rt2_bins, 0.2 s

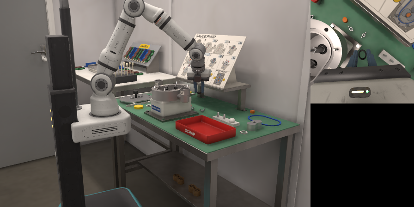R 540 -134 145, 22 27 -94, 77 -63 0, 25. Base. Camera -307 -1525 529, 38 89 -27, 92 -40 -2

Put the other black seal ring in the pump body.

0 101 145 157 126 128 189 199 128 128 128
